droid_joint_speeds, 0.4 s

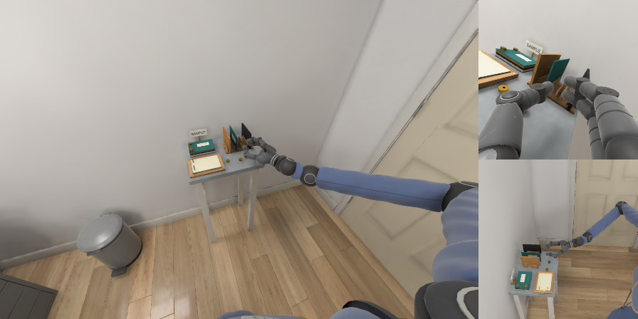R joints 54 61 -79 121 15 -24 135, 837 -157 83, 85 52 -11, 52 -79 33, 16, tips 0 -20 176, 15 19 178, -15 19 179. Torso joints 563. Base. Camera 139 -18 588, 75 -10 -65, -13 -99 0

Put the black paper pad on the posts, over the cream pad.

[-0.32, -0.26, 0.06, -0.07, 0.89, -0.40, -0.05, 0.89, 0.000, 0.000, 0.000, 0.000, 0.000, 0.000, 0.000, 0.000, 0.000, 0.000, 0.000, 0.000, 0.000]
